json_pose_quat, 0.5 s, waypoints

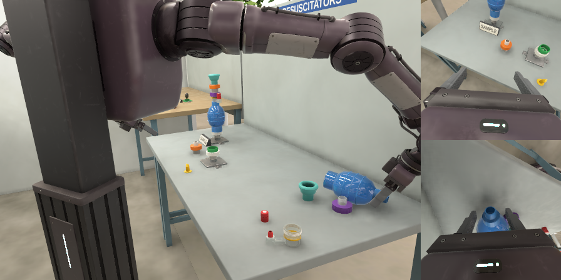R 397 -568 756, 11 48 -87, -97 23 0, 66. L 455 315 861, 72 -25 -64, -32 -95 0, 110. Base. Camera -484 -562 1172, 82 49 -28, 50 -86 -6
{"right": {"position": [0.397, -0.568, 0.756], "rotation": [0.201, -0.599, 0.758, 0.159], "gripper": 0.066}, "left": {"position": [0.455, 0.315, 0.861], "rotation": [0.068, 0.894, -0.148, 0.416], "gripper": 0.110}, "base": [0.000, 0.000, 0.000]}

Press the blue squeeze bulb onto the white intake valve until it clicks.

{"right": {"rotation": [0.201, -0.599, 0.758, 0.160], "gripper": 0.027}}
